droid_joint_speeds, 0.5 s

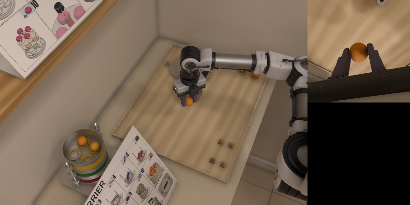R joints 81 92 -86 107 -87 93 62, 667 -224 982, 0 -1 -100, -58 -81 0, 34. Torso joints 689. Base. Camera 329 495 1954, 36 -52 -78, -85 -52 -5

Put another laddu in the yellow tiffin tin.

[-0.64, 0.12, 0.06, -0.14, 0.12, 0.03, 0.57, 0.73, -0.004, 0.000, 0.000, 0.000]
